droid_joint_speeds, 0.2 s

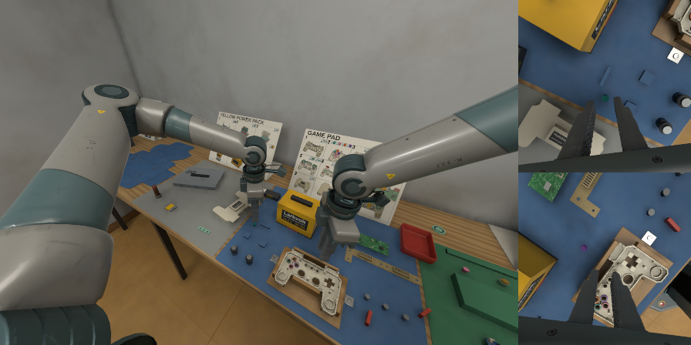R joints 128 11 -128 121 -66 48 -18, 460 -29 92, 0 1 -100, -96 -29 0, 20. L joints 113 41 -120 117 99 -70 6, 536 213 64, 0 1 -100, -90 -44 -1, 30. Torso joints 604. Base. Camera 138 34 545, 77 31 -56, 38 -93 0

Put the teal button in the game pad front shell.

[-0.14, 0.62, 0.01, 0.02, -0.24, 0.37, -0.81, 0.84, 0.00, 0.00, 0.01, -0.01, 0.01, -0.01, -0.03, 0.77, -0.004, 0.000, 0.000, 0.00]
